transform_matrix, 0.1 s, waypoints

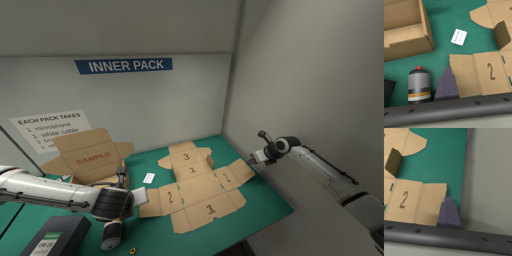R 685 -232 60, 44 23 -87, 47 -88 0, 0. L 410 277 58, 45 22 -87, 48 -88 3, 0. Base. Camera 158 12 590, 84 11 -53, 13 -99 0
right matrix: 0.766 0.473 0.436 0.685 0.412 -0.881 0.232 -0.232 0.494 0.002 -0.870 0.060; gripper: 0.000
left matrix: 0.753 0.480 0.450 0.410 0.429 -0.877 0.216 0.277 0.498 0.031 -0.867 0.058; gripper: 0.000
base: 0.000 0.000 0.000

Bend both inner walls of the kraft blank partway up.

right matrix: 0.783 0.475 0.402 0.673 0.380 -0.877 0.295 -0.208 0.493 -0.078 -0.867 0.083
left matrix: 0.763 0.476 0.438 0.423 0.410 -0.880 0.241 0.254 0.500 -0.005 -0.866 0.083
